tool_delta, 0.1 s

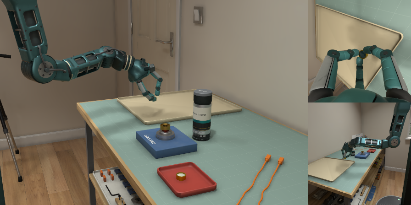R 3 359 1311, 52 84 11, -83 54 -16, 18, tips 0 -11 147, 17 10 152, -18 11 152. Base. Camera 447, 0 28 96, 100 0 0

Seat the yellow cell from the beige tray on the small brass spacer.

R555497489500509511485i484491492m516491491 B500500500
